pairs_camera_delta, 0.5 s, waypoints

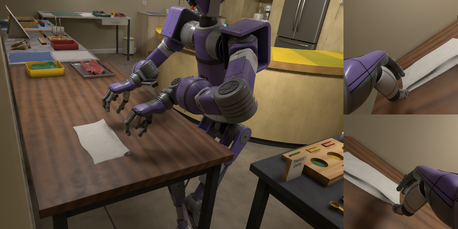R -239 -21 1119, -37 90 21, -76 -17 -62, 33, tips 15 23 124, 24 70 126, 6 70 126, -10 40 66. L -130 62 961, -38 90 20, 76 18 62, 33, tips 15 -23 124, 24 -71 126, 7 -71 125, -10 -41 66. Base. Camera 1409, 8 -91 -41

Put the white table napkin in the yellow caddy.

R: position x=-41 y=-8 z=-40 rotation rx=+8.2 ry=-25.8 rz=-16.8 grip=+15 thumb thumb_x=+0 thumb_y=-8 thumb_z=+0 index index_x=+0 index_y=+8 index_z=+0 middle middle_x=+0 middle_y=+8 middle_z=+0 ring ring_x=+0 ring_y=+0 ring_z=+1 | L: position x=-16 y=-25 z=-11 rotation rx=-0.5 ry=+28.1 rz=+4.8 grip=+15 thumb thumb_x=+0 thumb_y=+8 thumb_z=+1 index index_x=+0 index_y=-8 index_z=+0 middle middle_x=+0 middle_y=-8 middle_z=+0 ring ring_x=+0 ring_y=+0 ring_z=+0 | base forward=+0 left=+0 turn_left=+0.0
